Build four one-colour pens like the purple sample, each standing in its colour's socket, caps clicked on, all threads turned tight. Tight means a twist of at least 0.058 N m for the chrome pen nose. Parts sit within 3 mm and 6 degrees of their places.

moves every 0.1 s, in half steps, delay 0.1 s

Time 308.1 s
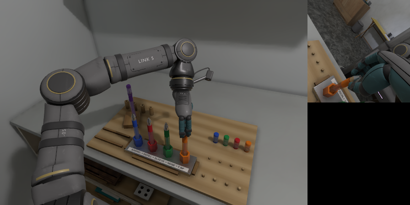C536 R515598347499600495483495402016t512524604i521552605m505553605e448555339

R500500500500484500500i499502500
R499498498502442499500
R499498498504402500500
R499498498504382500500
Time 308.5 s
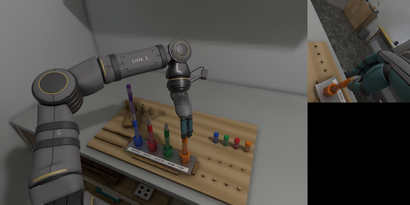C536 R515598347501600496514496401017t513524604i520554605m505554605e440552335

R499498498503376501500
R499498498501376502500
R501498497501376502500
R501500497501376502500
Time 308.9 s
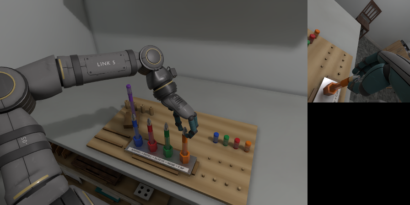C536 R515597346501600499581498442017t513524604i520554605m505554605e425541318

R502500499501376502500
R502500499501376502500
R504500500501378502500
R504502500500384500500
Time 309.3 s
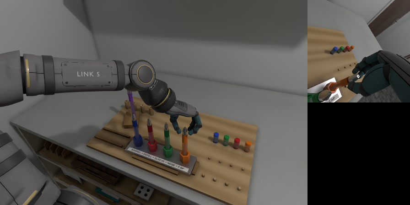C536 R515597346500600501598500519017t513524604i520554605m505554605e430526294

R503502501500390500500
R503502501499394498500
R504502498499396498500
R504502498499394498500
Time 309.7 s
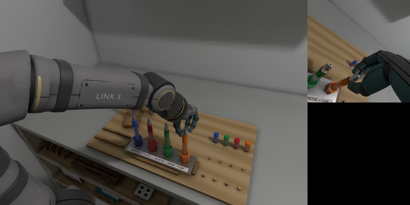C536 R515597346499600500569500572017t513524604i520554605m505554605e443520279

R504500500500388500500
R505498502502382499500
R505498502504378498500
R504498503504376498500
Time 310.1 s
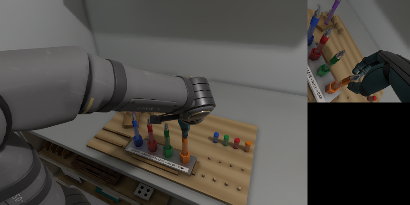C536 R515598346499600500503501600017t513524604i520554605m505554605e457518278

R504500503502376499500
R503500501500376500500
R500500500500376500500
R500500500500376500500e564532557
